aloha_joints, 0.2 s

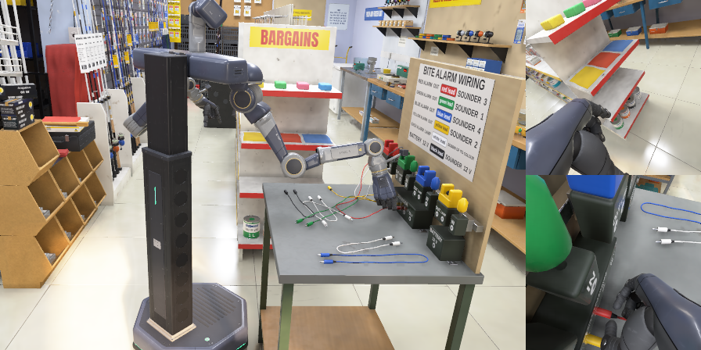R joints 62 43 -19 61 -3 -83 106, 411 -680 37, 55 -7 -83, -70 -59 -40, 8, tips 17 30 107, 18 64 108, 6 43 74, -10 40 66, -21 39 59. L joints 100 46 -77 131 55 -86 30, 375 287 181, 4 -26 -97, -98 -17 0, 72, tips 15 12 123, 15 -106 124, 6 -44 74, -10 -40 66, -21 -39 59. Torso joints 628. Base. Camera -1055 -1277 661, 72 61 -33, 66 -75 5
[1.746, 0.805, -1.347, 2.285, 0.958, -1.495, 0.517, 0.75, 0.015, 0.012, 0.123, 0.015, -0.106, 0.124, 0.006, -0.044, 0.074, -0.010, -0.040, 0.066, -0.021, -0.039, 0.059, 1.090, 0.742, -0.334, 1.056, -0.055, -1.441, 1.849, 0.09, 0.017, 0.030, 0.107, 0.018, 0.064, 0.108, 0.006, 0.043, 0.074, -0.010, 0.040, 0.066, -0.021, 0.039, 0.059, 0.628, 0.000, 0.000, 0.000]

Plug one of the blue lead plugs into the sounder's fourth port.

[1.748, 0.804, -1.350, 2.285, 0.957, -1.494, 0.515, 0.75, 0.015, 0.012, 0.123, 0.016, -0.106, 0.124, 0.006, -0.044, 0.074, -0.010, -0.040, 0.066, -0.022, -0.038, 0.060, 1.119, 0.737, -0.350, 1.178, -0.041, -1.553, 1.832, 0.09, 0.017, 0.030, 0.107, 0.018, 0.063, 0.107, 0.006, 0.044, 0.074, -0.010, 0.041, 0.066, -0.021, 0.038, 0.059, 0.628, 0.000, 0.000, 0.000]
